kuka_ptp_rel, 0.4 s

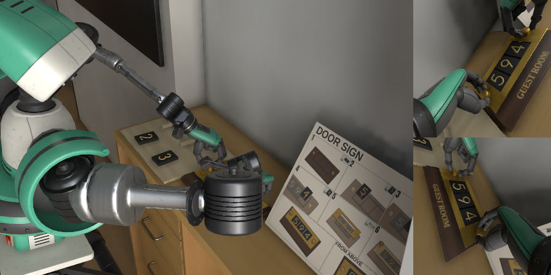R joints 110 52 -123 112 67 -32 33, 500 -120 858, 0 0 -100, 77 64 0, 17, tips 14 30 124, 24 62 125, 6 63 125, -10 41 58, -21 41 52. L joints 110 45 -122 114 53 -42 61, 502 96 858, 0 2 -100, -89 45 1, 18, tips 16 -30 124, 23 -63 124, 6 -63 124, -10 -41 57, -22 -41 51. Torso joints 242. Base. Camera -96 -971 1701, 41 75 -52, 86 -51 -4

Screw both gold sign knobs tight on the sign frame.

R: PTP_REL {A1 -5.01, A2 -2.31, A3 5.52, A4 4.27, A5 -18.44, A6 -18.27, A7 35.60}
R: GRIP(2.8)
R: SET_ring({ring_x -0.9, ring_y 1.5, ring_z -1.2})
R: SET_little({little_x -0.3, little_y 0.8, little_z -1.7})
L: PTP_REL {A1 1.45, A2 -0.17, A3 -2.39, A4 -7.75, A5 37.11, A6 11.58, A7 -55.76}
L: GRIP(3.0)
L: SET_ring({ring_x 0.0, ring_y -1.7, ring_z -0.8})
